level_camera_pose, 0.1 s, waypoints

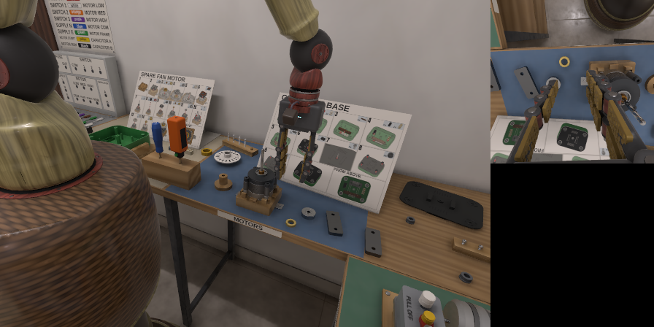R 127 324 553, -1 100 1, -90 -2 43, 44. Base. Camera 484, 1 48 88, 100 -3 0
R532581388499600501410498543044 B500500500

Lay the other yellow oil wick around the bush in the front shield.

R533589385500600500409500542044 B501500500
